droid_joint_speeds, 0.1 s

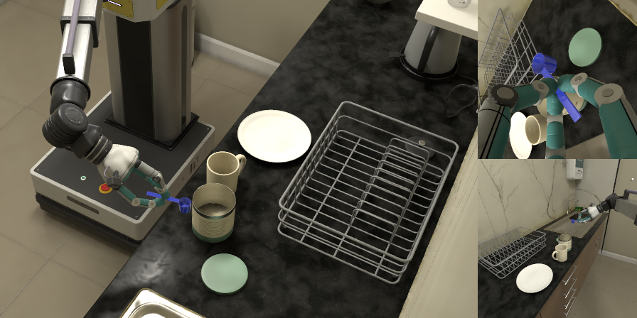R joints -31 175 178 53 -75 101, 688 606 209, -17 80 -58, 12 -57 -82, 5, tips 0 -9 146, 10 3 146, -11 3 146. Torso joints 721. Camera 1471 1120 1344, -62 -27 -73, -46 88 6

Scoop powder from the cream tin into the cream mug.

[-0.28, -0.088, -0.088, -0.41, 0.33, 0.47, 1.00, 0.000, 0.000, 0.000, 0.000, 0.000, 0.000, 0.000, 0.000, 0.000, 0.000]
